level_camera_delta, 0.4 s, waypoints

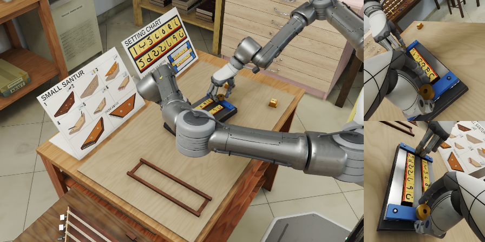R 165 950 1125, 1 100 1, -95 1 -32, 34, tips 14 26 134, 26 75 136, 6 76 135, -11 43 68. L -7 947 969, 3 100 -5, -84 0 -55, 35, tips 14 -25 134, 25 -77 136, 6 -76 135, -11 -44 68. Base. Camera 1843, 0 70 72, 100 0 0

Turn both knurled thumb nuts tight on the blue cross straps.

R497498501499444500500t500500500i500501500m500500500r500500502 L501500501501445500501t500500500i500500500m500500500r500500502 B501500500
